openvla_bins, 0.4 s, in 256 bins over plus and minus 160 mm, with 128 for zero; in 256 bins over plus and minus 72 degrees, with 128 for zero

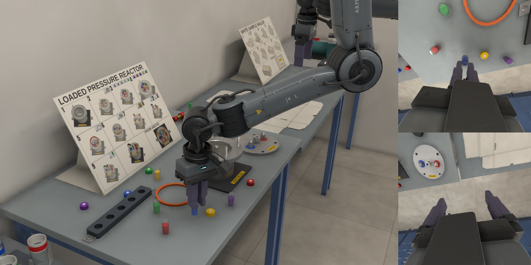R 355 -252 1490, -1 90 43, 47 -38 80, 94. L -6 170 1077, -2 90 43, 83 -22 51, 15. Base. Camera 1510, 1 -90 -43

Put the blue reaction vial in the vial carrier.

128 128 128 128 128 128 255 107 80 163 128 107 120 25 128 128 128
